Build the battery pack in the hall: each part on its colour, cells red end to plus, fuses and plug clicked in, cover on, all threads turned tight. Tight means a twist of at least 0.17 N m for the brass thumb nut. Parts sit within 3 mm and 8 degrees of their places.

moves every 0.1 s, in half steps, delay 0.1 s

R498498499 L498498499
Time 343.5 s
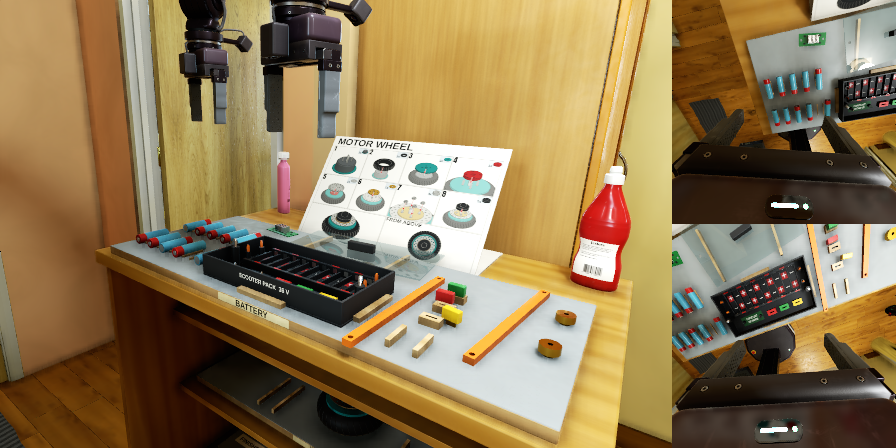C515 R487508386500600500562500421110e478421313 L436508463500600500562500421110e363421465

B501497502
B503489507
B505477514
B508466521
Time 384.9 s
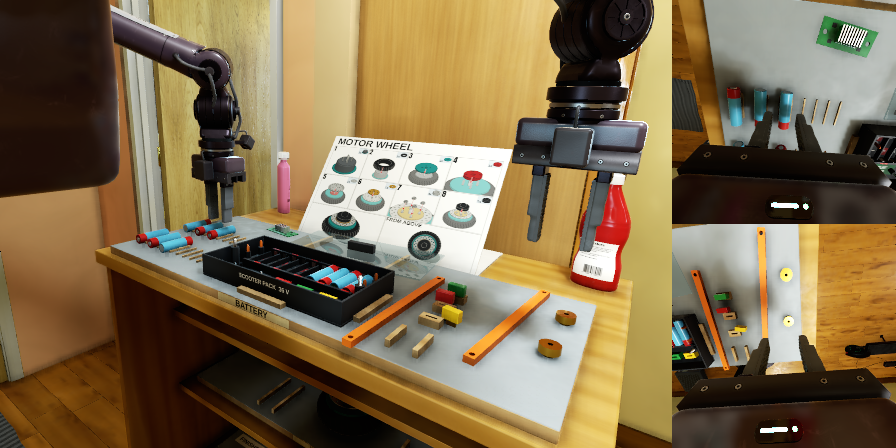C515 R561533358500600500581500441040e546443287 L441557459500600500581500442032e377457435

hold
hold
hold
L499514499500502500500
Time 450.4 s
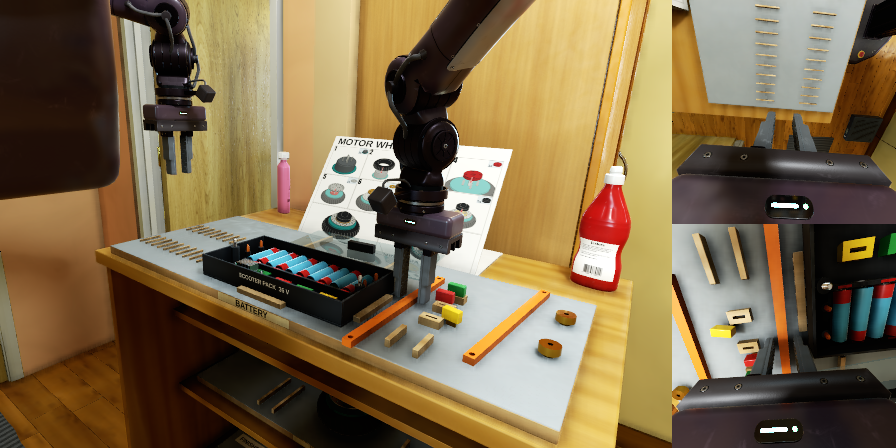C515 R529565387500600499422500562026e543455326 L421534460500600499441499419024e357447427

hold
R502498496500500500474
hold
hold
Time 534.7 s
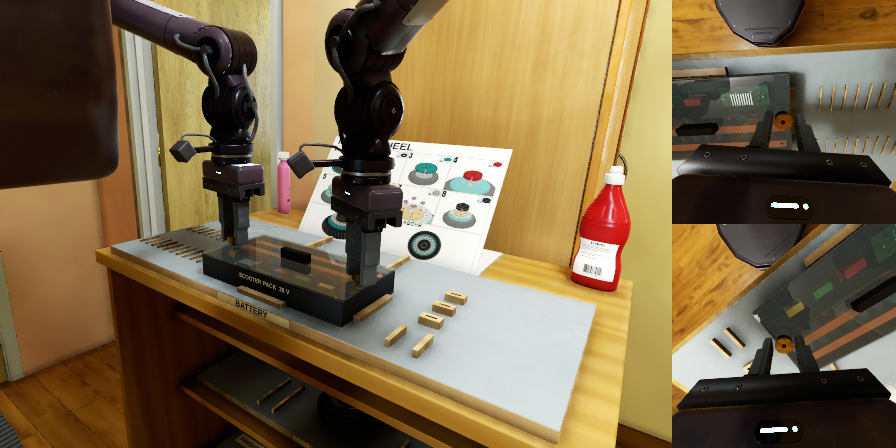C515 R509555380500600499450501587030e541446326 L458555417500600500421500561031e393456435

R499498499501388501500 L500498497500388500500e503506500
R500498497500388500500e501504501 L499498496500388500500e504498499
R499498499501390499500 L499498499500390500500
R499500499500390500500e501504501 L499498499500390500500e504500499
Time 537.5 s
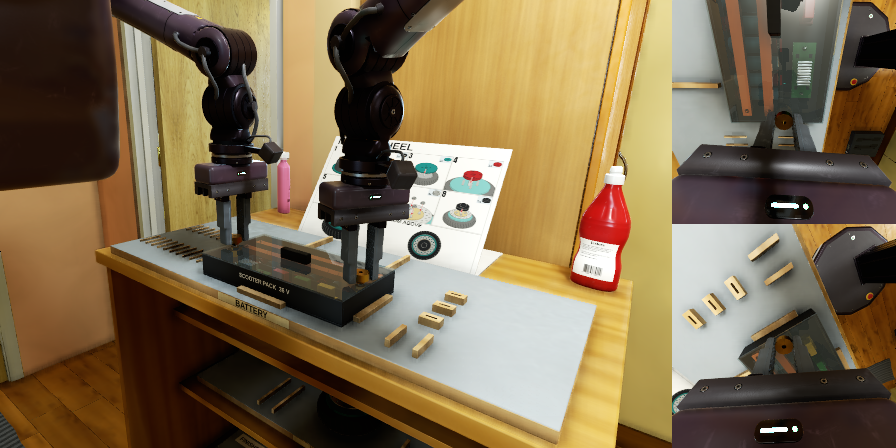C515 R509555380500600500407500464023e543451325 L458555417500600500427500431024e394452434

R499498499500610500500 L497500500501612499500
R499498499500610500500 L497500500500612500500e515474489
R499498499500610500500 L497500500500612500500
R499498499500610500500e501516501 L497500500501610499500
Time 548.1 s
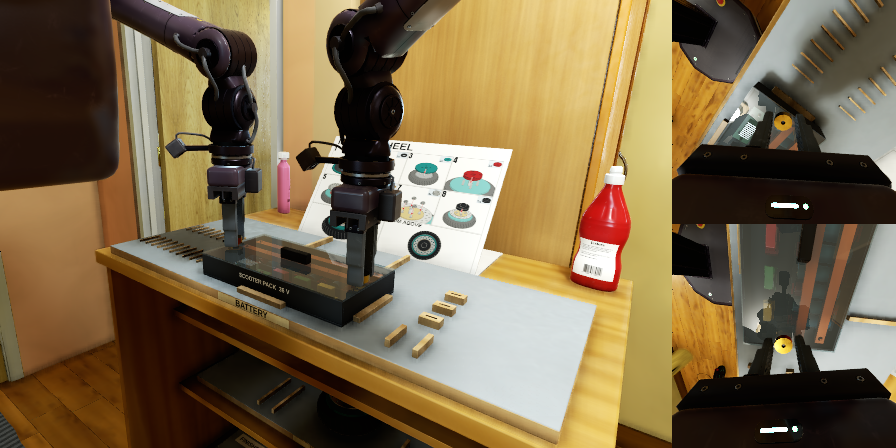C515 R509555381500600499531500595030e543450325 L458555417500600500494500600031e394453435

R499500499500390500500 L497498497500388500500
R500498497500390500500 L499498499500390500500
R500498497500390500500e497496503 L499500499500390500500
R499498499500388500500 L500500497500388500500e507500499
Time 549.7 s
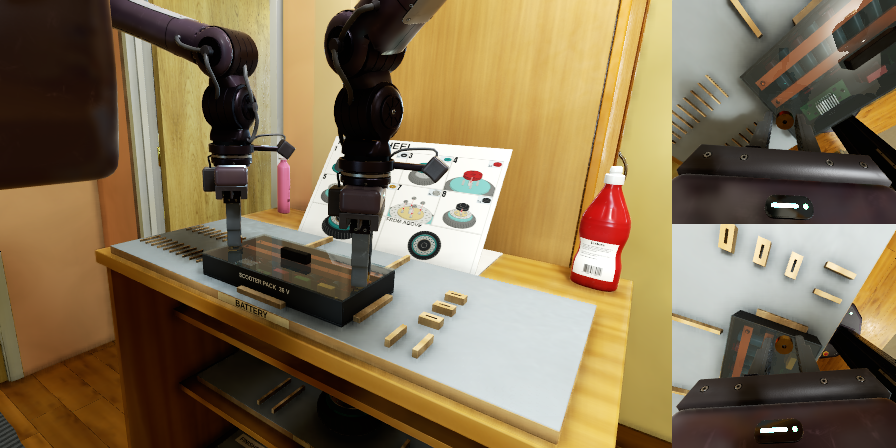C515 R509555380500600500492500400030e540444327 L458555417500600500530500405031e393458436

R499498499500414500470 L499498499500414500470e497514503
R499498499500460500500 L499498499500460500500
hold
hold
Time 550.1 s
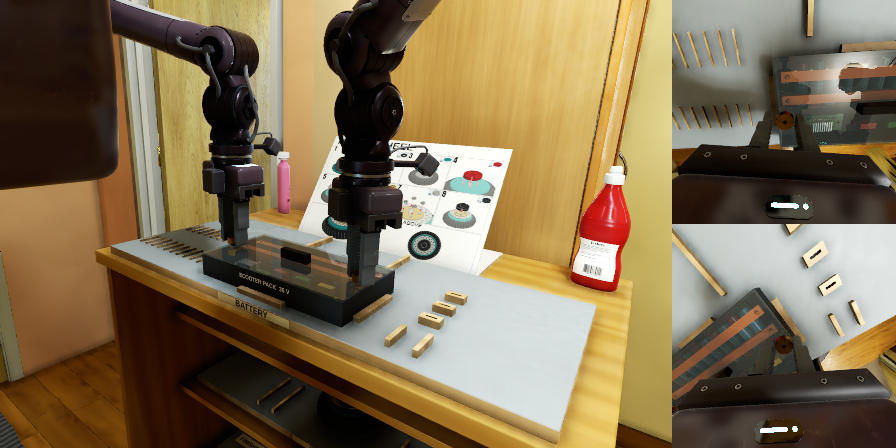C515 R509555381500600499541499409024e539442328 L458555417500600500572500431027e392461436

hold
hold
R499498499500524500500 L497500500500524500500
R499498499500570500500 L497500500500570500500
R499498499500600500500 L497500500500600500500e510480496
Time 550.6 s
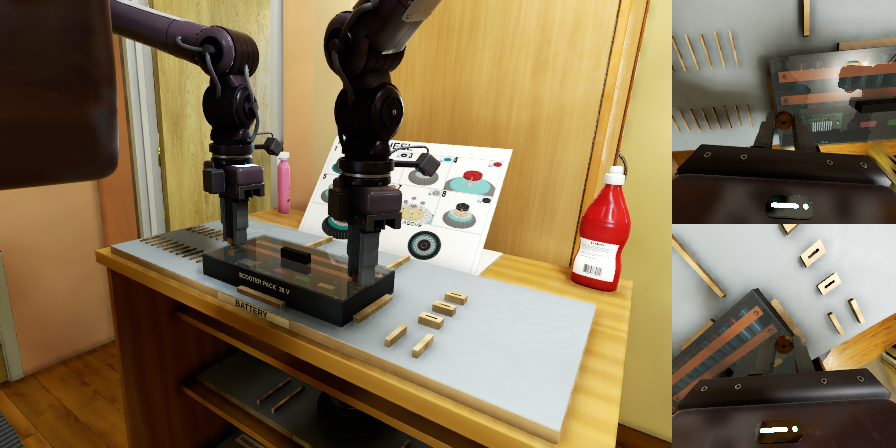C515 R509555381500600499534499406023e539442327 L458555417500600500566500425024e392461436

R499498499500610500500 L497500500500610500500
R499498499500612500500 L497500500501612499500
R499500499500610500500 L497500500501612499500e507482496
R499500499500610500500 L497500500500612500500
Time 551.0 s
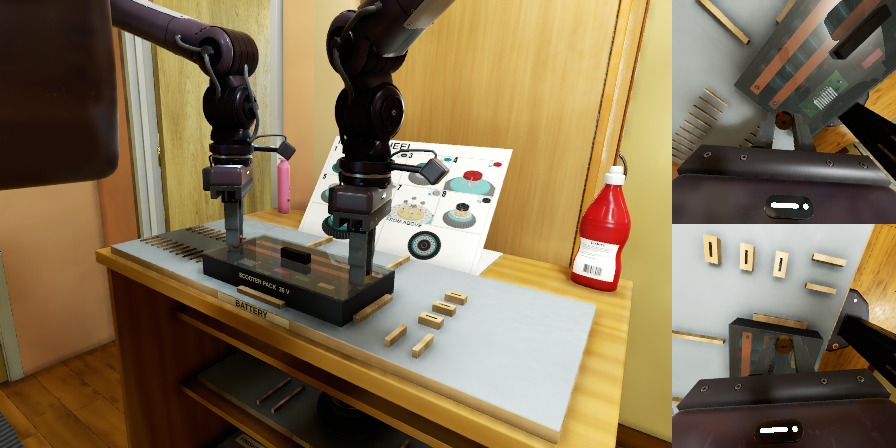C515 R509555380500600499456499410023e542448326 L458555417500600500493500400024e393457435

R499500499500612500500e506520497 L497500500500612500500e512478495
R499500499500612500500 L497500500501612499500
R499500499499610499500 L497500500501612499500
R499500499499610499500 L497500500500612500500e512476492
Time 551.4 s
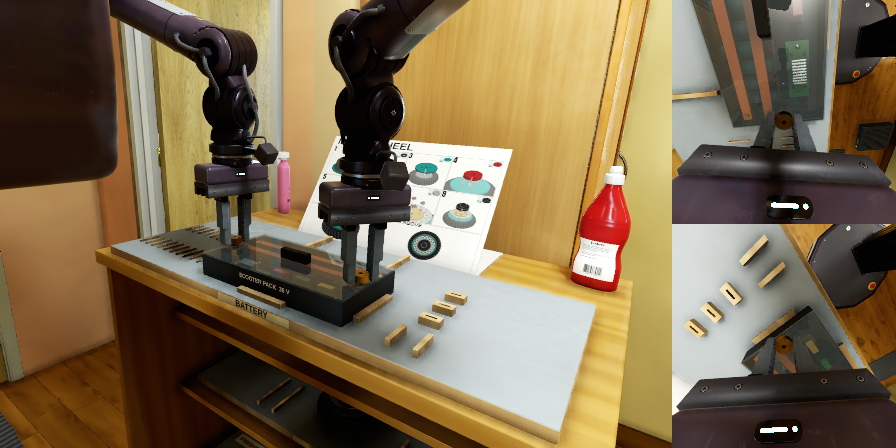C515 R509555380499600500403499474023e544453324 L458555417500600500421500439024e395452434

R499500499500612500500 L497500500501612499500
R499500499499612499500e504514499 L497500500501612499500
R499500499499610499500 L497500500501612499500
R499500499499610499500e498502507 L497500500501610499500
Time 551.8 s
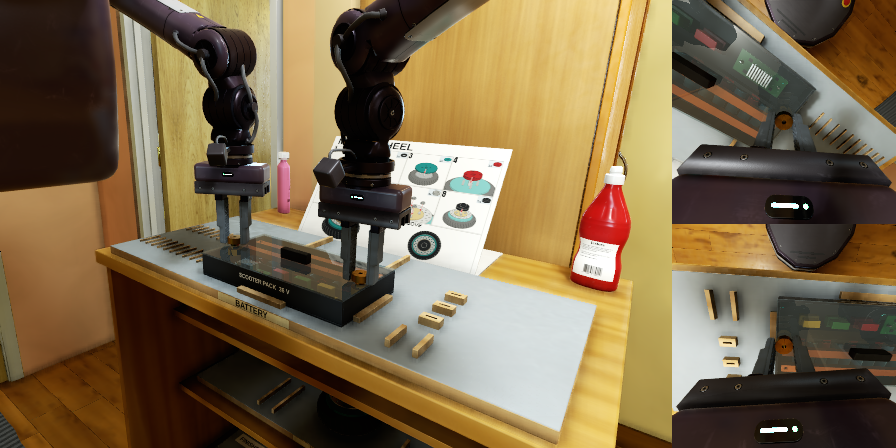C515 R509555380500600500416500555023e545457323 L458555417500600500402500519024e397447433

R500500497499612499500e497498506 L497500500501610499500e506492497
R500500497499612499500 L497500500500612500500
R500500497499610499500e498498504 L497500500500612500500e500504500
R500500497500610500500e495494507 L497500500500610500500
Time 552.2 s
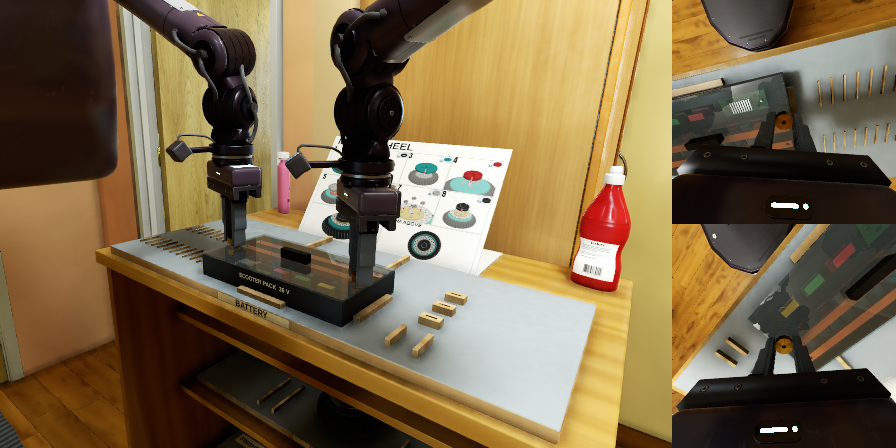C515 R509555380500600500486500599023e546459322 L458555417500600500450500586024e399444431

R500500497500612500500 L497500500500610500500e501504501
R500500497499612501500e497498506 L497500500500610500500
R500500497499610501500 L497500500500612500500e500510503
R500500497500610500500e498508504 L497500500500612500500
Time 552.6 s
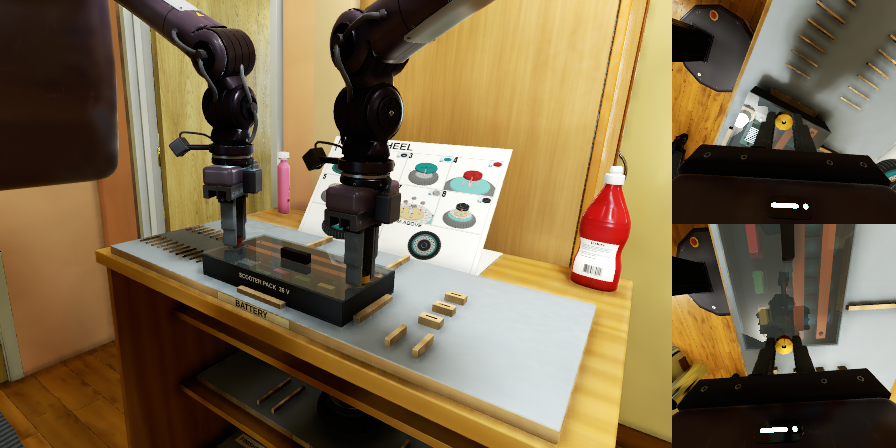C515 R509555381500600500565500576023e545458323 L458555417500600500530500595024e399443431

R500500497499612501500e498496504 L497500500500610500500e504502499
R500500497499612501500 L497500500500612500500e501506501
R500500497500610500500 L497500500500612500500
R500500497500586500500 L497500500500586500500
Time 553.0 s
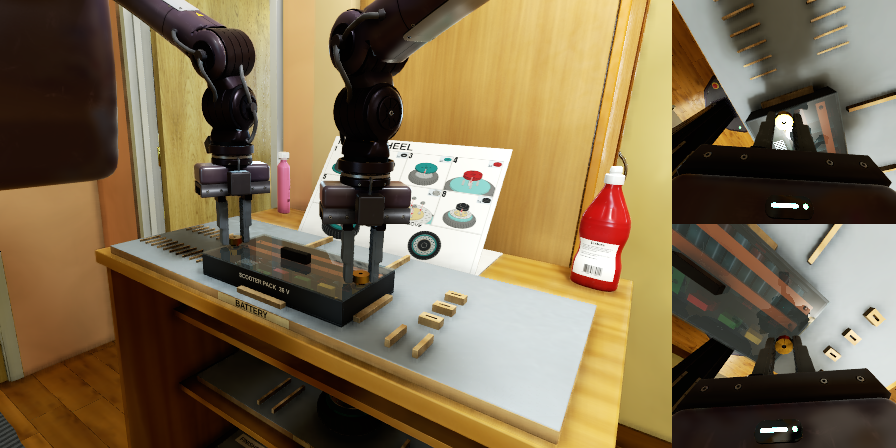C515 R509555381500600500600500502023e545458323 L458555417500600500592500540024e398444432

R500500497500540500500 L497500500500540500500
R500500497500510500500
hold
hold
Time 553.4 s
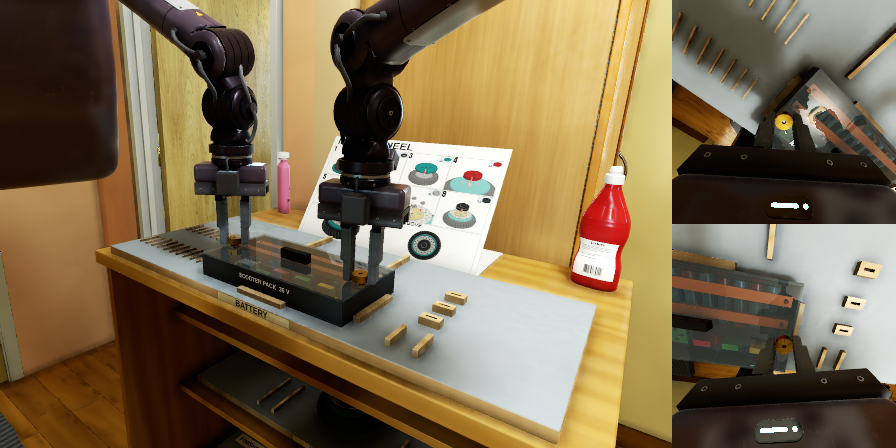C515 R509555381500600500593500464023e546461323 L458555417500600500600500501024e399442431

R500500497500498500510 L497500500500500500510
R500500497500498500508 L497500500500500500508
hold
hold
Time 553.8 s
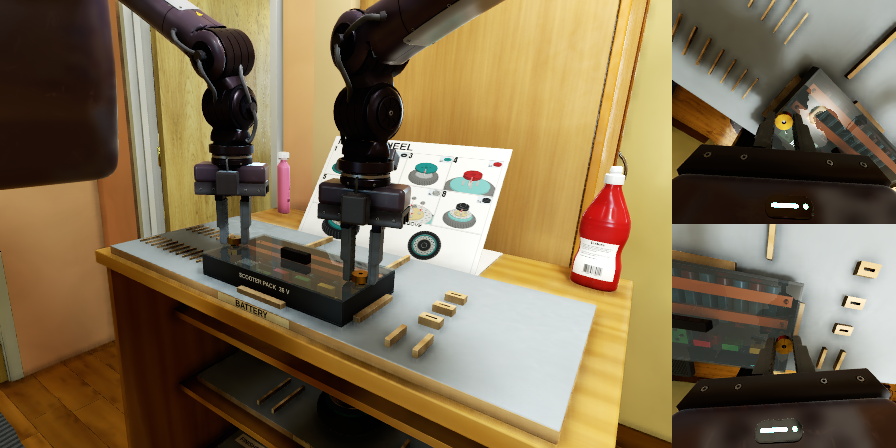C515 R509555381500600500593500464023e546461323 L458555417500600500600500501026e399442431

L500500497500498500500
hold
R497498497500476500500e497490506 L499498496500476500500
R496498498500434500500 L499498499500438500500
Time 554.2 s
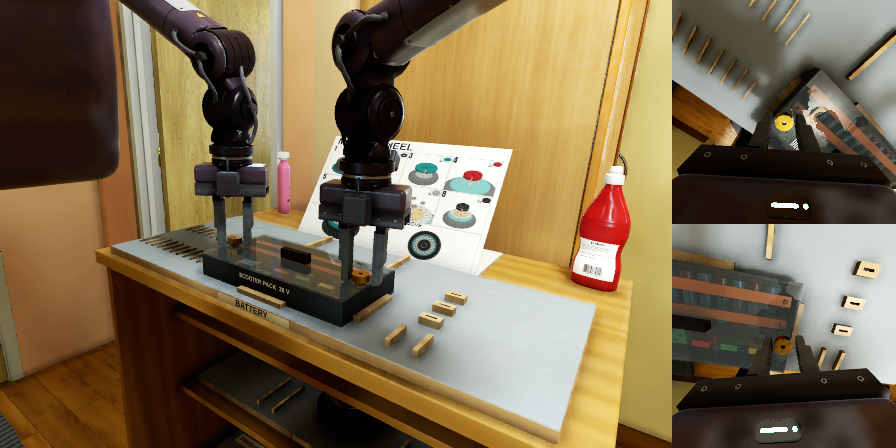C515 R510556380500600500594500466031e546461322 L458556417500600500600500504032e399442431

R497498500500404500500 L497498500500410500500
R497498500500394500500e492482510 L497500500500402500500
R499498499500394500500 L499500499501400499500
R499498499500394500500 L499498499501400499500
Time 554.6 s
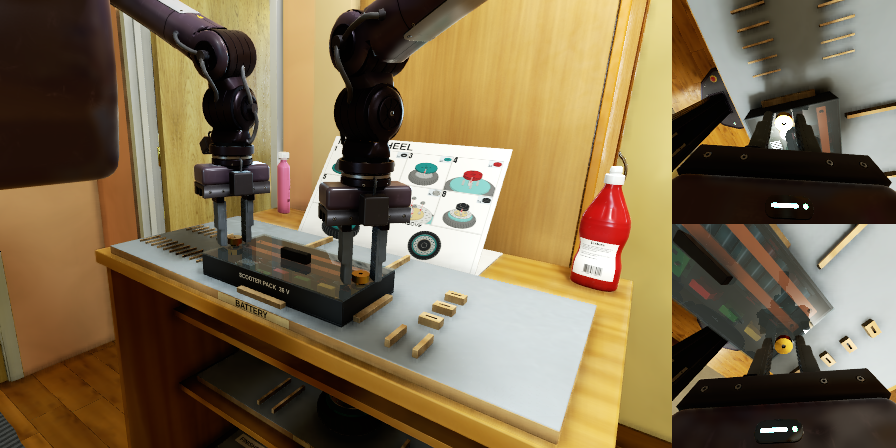C515 R509555381500600500593500536031e545457323 L458556417500600500576500565032e397447433

R497498497500394500500e492478510 L497498497500402500500e496518504
R497498497500394500500 L499498499500402500500
R499498499500394500500 L499500499500402500500
R499498499500394500500e491480508 L499500499500400500500
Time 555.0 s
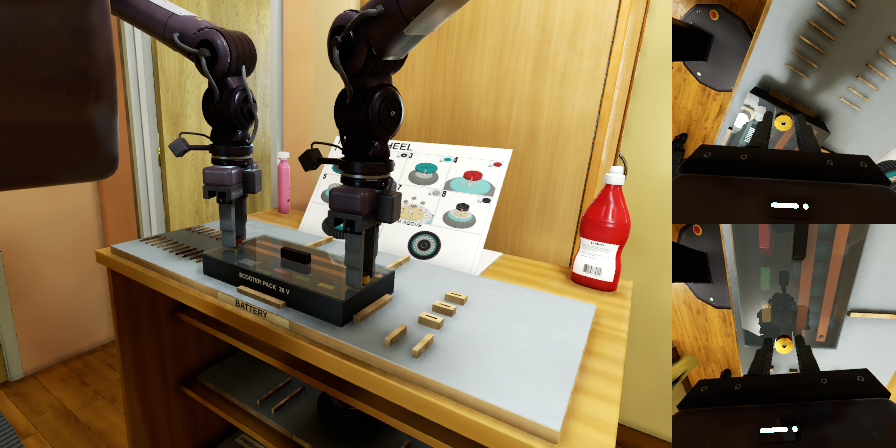C515 R509555380500600500538500592031e544452324 L458555417500600500511500599032e395451434

R499500499500396500500 L497498497500400500500
R499498499500396500500 L500498497501402499500e500514503
R499498499500394500500 L499500499500402500500
R500498497500394500500e488474508 L500498497500400500500
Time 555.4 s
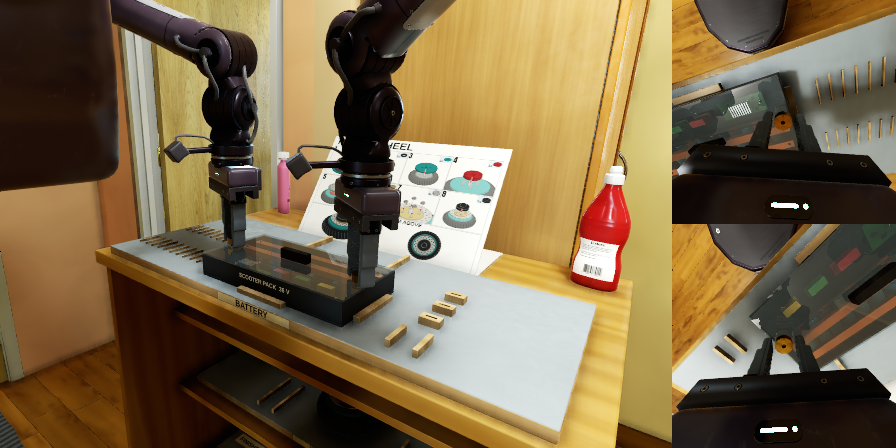C515 R509555380500600499460501592031e542448326 L458555417500600500439500580032e394455435

R499498499500394500500e494490505 L497500497500400500500
R499498499500394500500 L499498499500402500500e503506500
R500500497500418500469 L499498499500424500469e509494498
R500498497500462500500 L500498497501464499500
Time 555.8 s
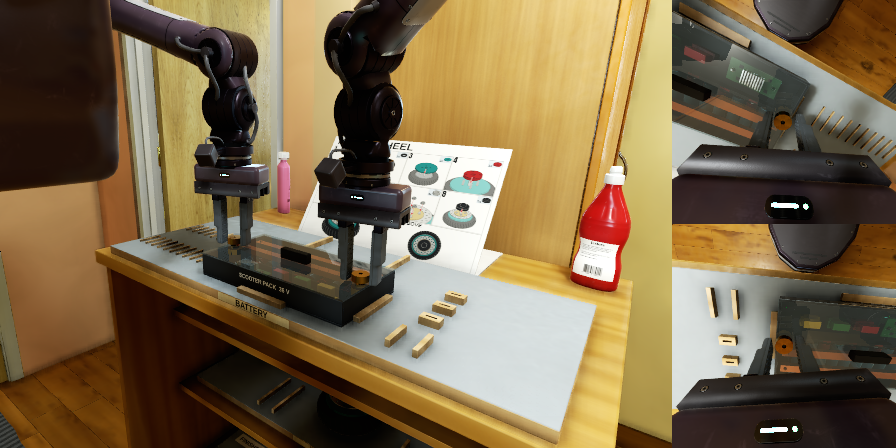C515 R509555380500600499407501536031e540445327 L458555417500600500402500518032e393458436

L497500497500490500500
hold
hold
R500500497500500500500
R500500497500520500500 L497500500500522500500
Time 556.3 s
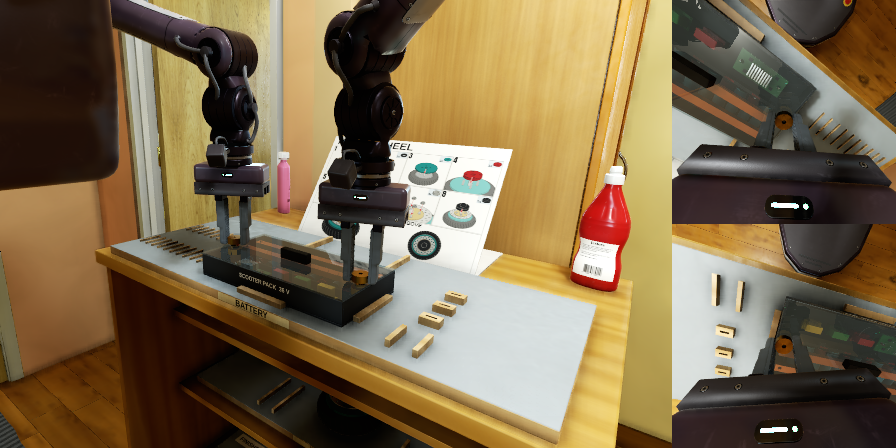C515 R509555380500600499404500528023e540443327 L458555417500600500400500509023e393457436

R500500497500558500500 L497500500500558500500e506486497
R500500497500582500500 L497500500501584501500
R500498497500590500500 L496500498501592501500
R500498497500592500500 L496500498501592501500
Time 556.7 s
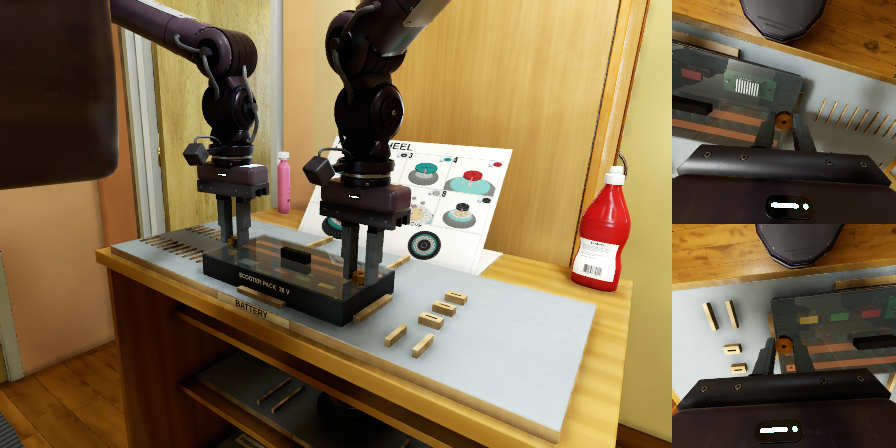C515 R509555380500600499425500567023e541446326 L458555417500600500415500552023e394455435

R500498497500590500500 L496500498501592501500e512480495
R500498497500590500500 L496500498501592501500
R500498497500592500500 L496500498501592501500
R500498497500592500500e504518499 L496500498501592501500
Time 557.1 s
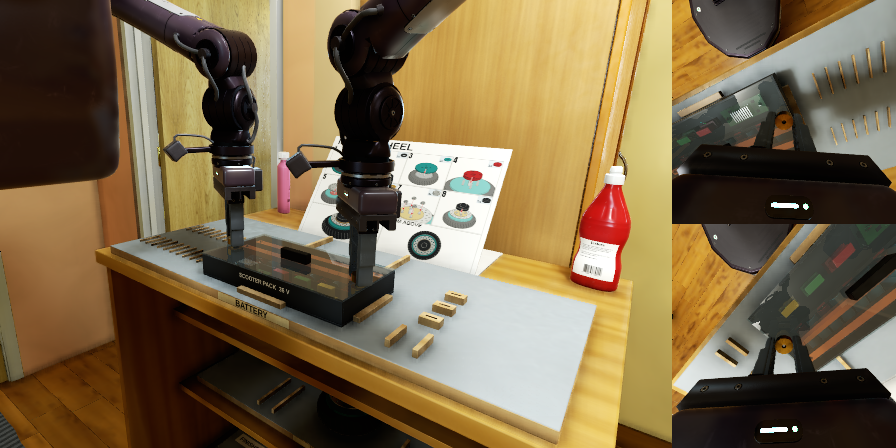C515 R509555380499600500484500599023e543451325 L459555417500600500466500594023e395451434

R500498497499592499500 L496498498501594501500
R500498497499594499500 L497498500503596500500e513476491
R500498497500596500500 L497498500500596500500
R499498499500574500500 L497498497500576500500
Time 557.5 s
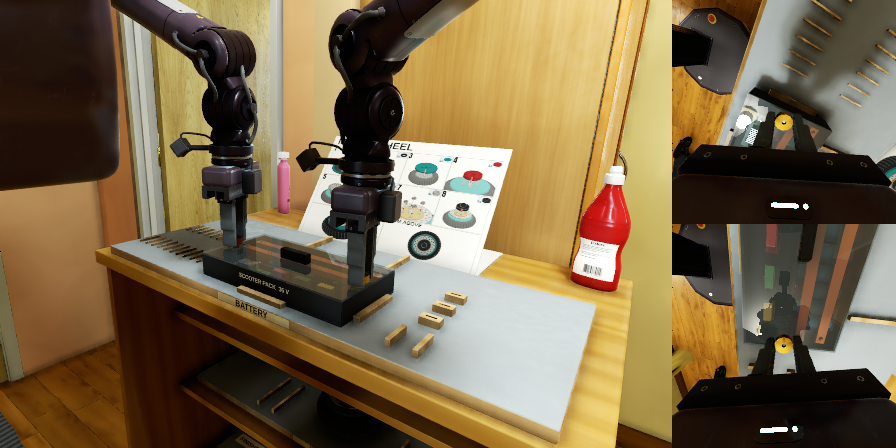C515 R509555380500600500549500587024e545455324 L458555417500600500533500594025e397447433

R497498500500536500500e497504508 L500498497500538500500
L500498497500512500500
hold
hold
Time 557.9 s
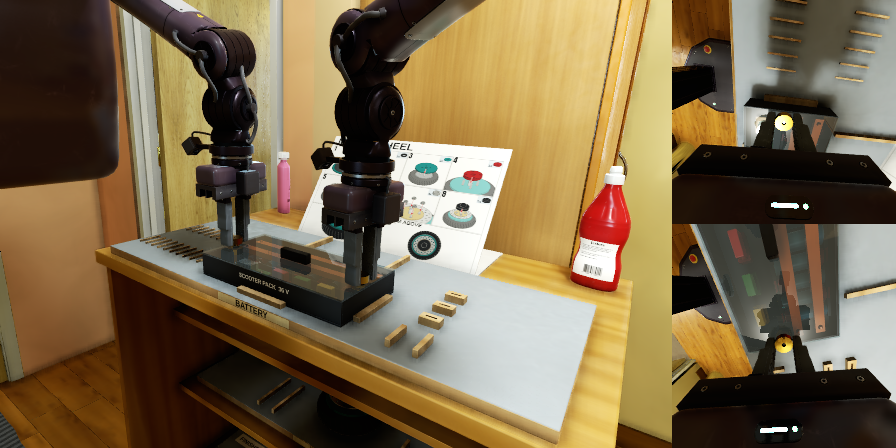C515 R509555380500600499569501573023e545456323 L458555418500600500555500583023e398445432

R499498501500502500517 L499498496500502500517
hold
hold
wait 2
L499500501
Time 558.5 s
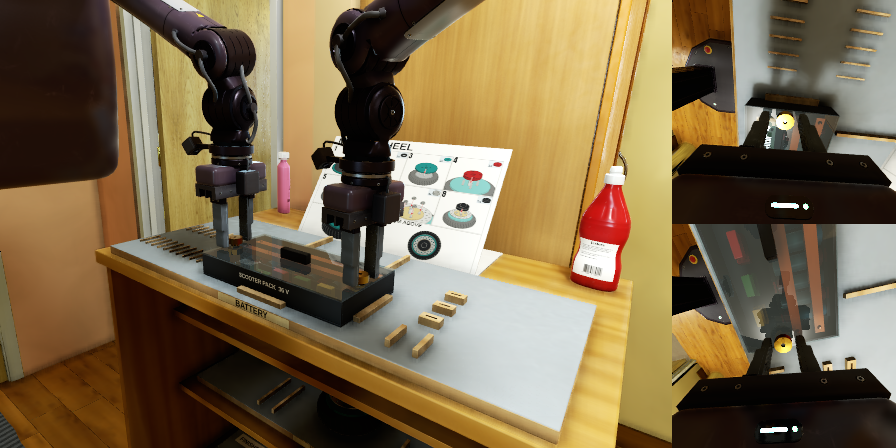C515 R509555380500600499569501572039e545456323 L458555417500600500556500583040e398445432

R497484497 L497484500
R497456497 L499456499
R500434494e498456483 L494434500
R506426489e494442478 L486426502
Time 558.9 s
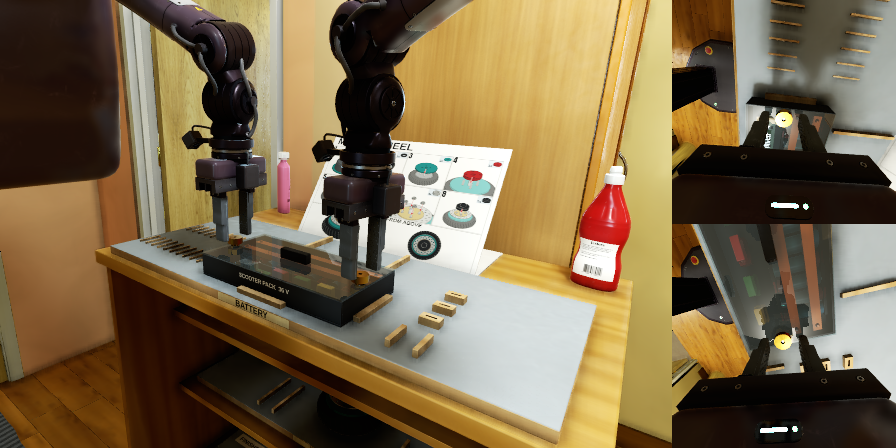C515 R509551381500600499569501572040e545454322 L458551418500600500556500583040e396443432

R518434478e499454466 L473434511
R536450465e502460449 L456450523
R549464456e506466435 L443464533
R553470451 L437472535
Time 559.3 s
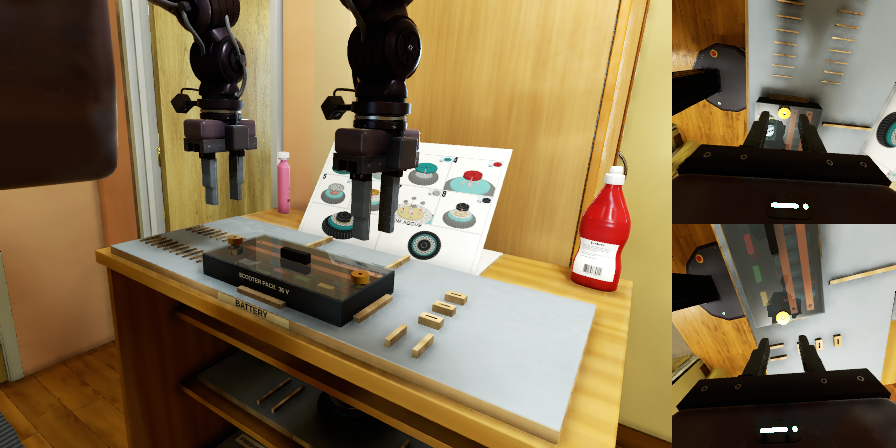C515 R514537376500600499569500572040e545443314 L452537421500600500556500583040e386436430

R552476453 L438478533
R544480457 L446480530e444498489
R530486470 L462486521e465496491
R513494485 L483494508
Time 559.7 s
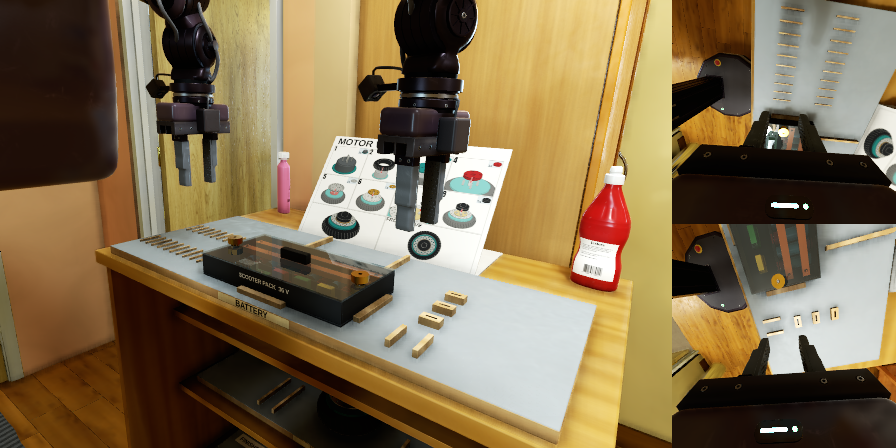C515 R525532366500600500569501572040e547442298 L440532428500600500556500583040e370436427

hold
L500500500500500500500
hold
hold
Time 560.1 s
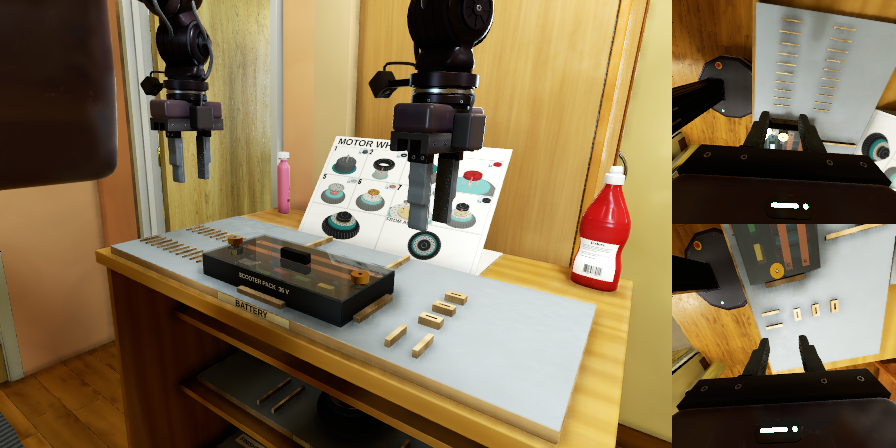C515 R527531365500600499569501572040e547442296 L438531429500600500556500583040e368436427

hold
hold
hold
hold
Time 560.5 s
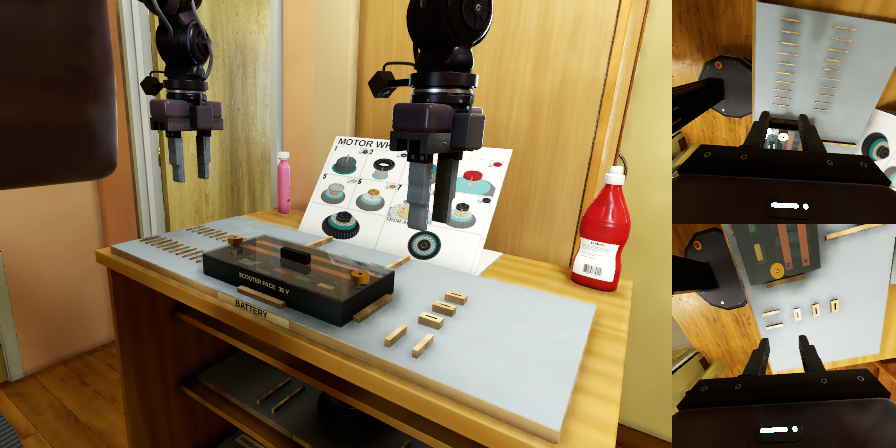C515 R527531364500600499569501572040e547442296 L438531429500600500556500583040e368436427

hold
hold
hold
hold
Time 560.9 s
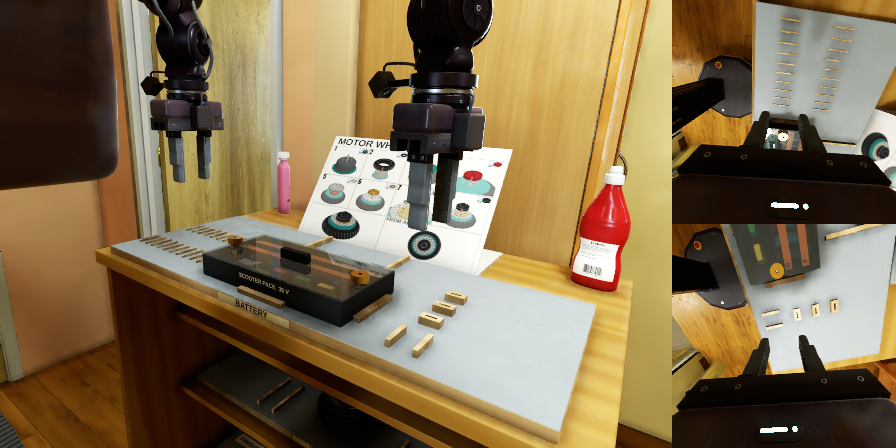C515 R527531365500600499569501572040e547442296 L438531429500600500556500583040e368436427

hold
hold
hold
hold
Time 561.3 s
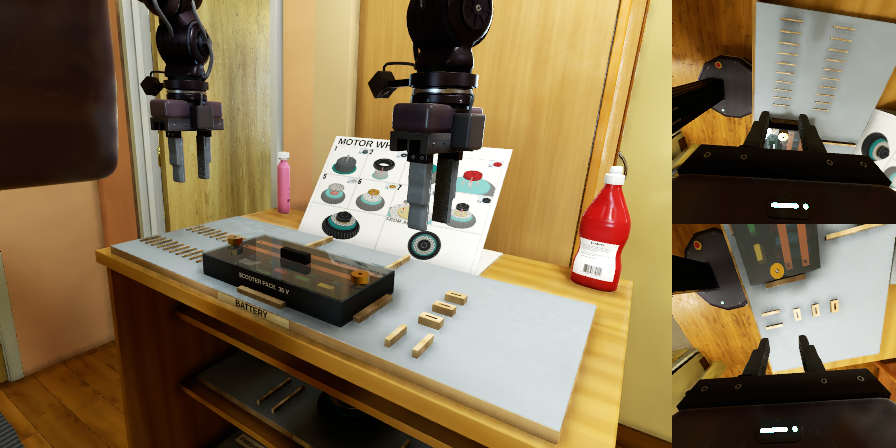C515 R527531365500600499569501572040e547442296 L438531429500600500556500583040e368436427

done
